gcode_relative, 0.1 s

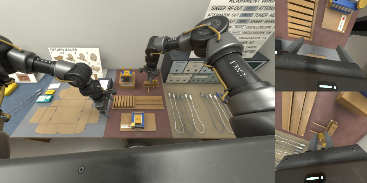R 615 -139 133, 1 0 -100, 83 55 0, 24. L 404 150 123, -2 -21 -98, -100 8 0, 110. Base. Head -4 54. Camera 123 -6 670, 58 -4 -81, -8 -100 0

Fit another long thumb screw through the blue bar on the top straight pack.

T1 G91 G1 X-18.0 Y4.7 Z0.7 A0.0 B-0.2 C12.3 S12.7
